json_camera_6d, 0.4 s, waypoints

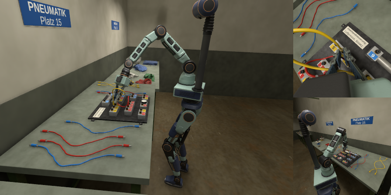R -227 21 1157, -34 93 -11, -83 -24 51, 12. Base. Camera 1445, 4 -92 -38
{"arm": {"position": [-0.227, 0.021, 1.157], "rotation": [-0.446, -0.265, -0.855, -0.829, -0.236, 0.507], "gripper": 0.012}, "base": [0.000, 0.000, 0.000]}

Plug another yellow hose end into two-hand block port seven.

{"arm": {"position": [-0.228, 0.029, 1.159], "rotation": [-0.452, -0.247, -0.857, -0.828, -0.240, 0.506], "gripper": 0.000}, "base": [-0.001, 0.000, 0.000]}
